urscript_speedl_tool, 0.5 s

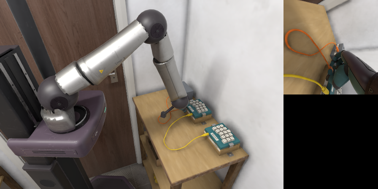R 185 665 737, 50 84 21, -35 -2 94, 2, tips 18 34 106, 19 58 108, 6 45 64, -10 42 57, -22 42 52. Base. Camera 1508, -4 60 80, 100 7 0

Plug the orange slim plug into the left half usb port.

speedl(in_tool([-0.003, 0.000, 0.002, 0.00, 0.00, 0.00]), a=5)
rq_move(255)
set_thumb([-0.001, 0.003, -0.002])
set_index([0.001, -0.006, -0.004])
set_middle([0.000, 0.000, 0.000])
set_ring([0.000, 0.000, 0.000])
set_little([0.000, 0.000, 0.000])
set_base([0.000, 0.000, 0.000])
